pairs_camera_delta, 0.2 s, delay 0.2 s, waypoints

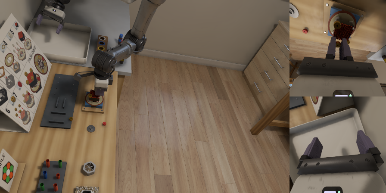R -506 -365 1199, -40 92 -3, -90 -40 -20, 94. L -202 -25 1025, -24 66 72, -12 -75 65, 14. Base. Camera 1657, 23 -66 -71

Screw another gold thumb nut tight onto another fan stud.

R: position x=+0 y=+0 z=+0 rotation rx=-0.3 ry=-0.2 rz=-0.4 | L: position x=+1 y=+8 z=-8 rotation rx=+2.3 ry=-7.2 rz=-8.2 grip=-4 | base forward=+0 left=+0 turn_left=+0.0
